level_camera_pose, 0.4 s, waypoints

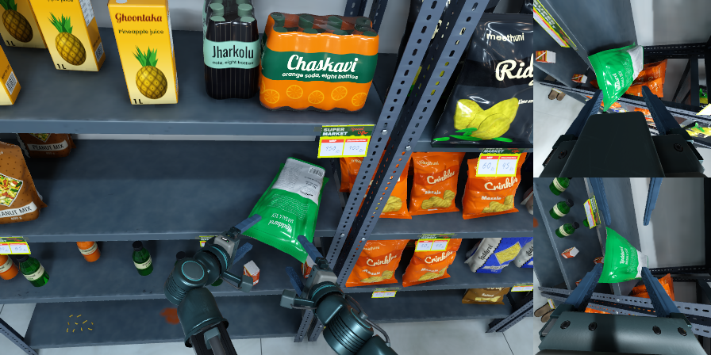R 124 736 433, -27 43 86, 25 -83 50, 72. L 19 736 489, 50 43 75, 20 -90 39, 72. Camera 1781, 6 74 67, 100 -8 0
R531684358473543586525417550072 L505684372550543575520410539072

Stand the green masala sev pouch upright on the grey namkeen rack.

R531710358473542587526416548072 L505709372550542576519409537072
